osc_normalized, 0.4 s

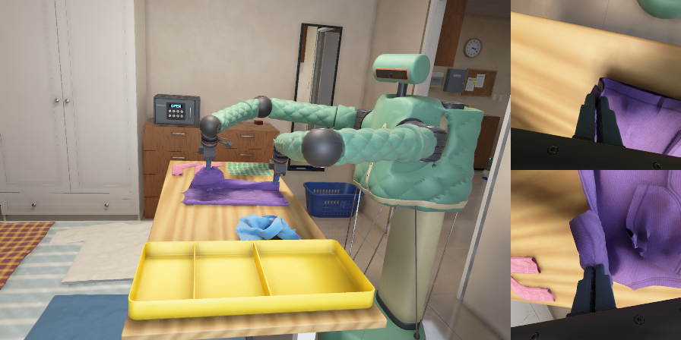R 871 -75 119, 0 -35 -93, 0 93 -35, 3. L 562 -82 56, 0 -35 -94, 1 94 -35, 5. Base. Camera 915 1415 546, -16 -95 -28, -99 15 7

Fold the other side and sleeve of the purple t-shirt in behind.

[0.006, 0.036, -0.006, -0.026, 0.006, 0.002, 0.94, 0.002, 0.016, -0.002, -0.037, -0.002, 0.001, 0.92, 0.000, 0.000, 0.000]
